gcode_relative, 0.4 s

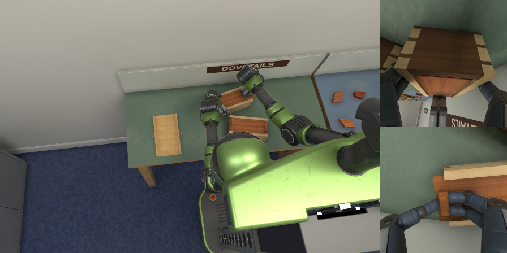R 603 -70 904, 0 -2 -100, -26 97 -1, 10, tips 0 -14 129, 12 14 130, -12 14 129. L 563 84 893, 14 -55 -82, 97 26 -1, 93, tips 0 55 145, 12 -55 147, -12 -55 147. Base. Camera -71 389 2256, 36 -8 -93, -13 -99 3

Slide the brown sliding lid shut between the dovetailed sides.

T1 G91 G1 X-3.0 Y11.5 Z-0.1 A0.0 B0.0 C0.0 S0.0
T2 G91 G1 X0.0 Y0.0 Z0.0 A0.0 B0.0 C0.0 S78.5
T2 M100 (thumb) 0.0 1.4 0.9
T2 M100 (index) 0.0 -1.7 0.9
T2 M100 (middle) 0.0 -1.7 0.8
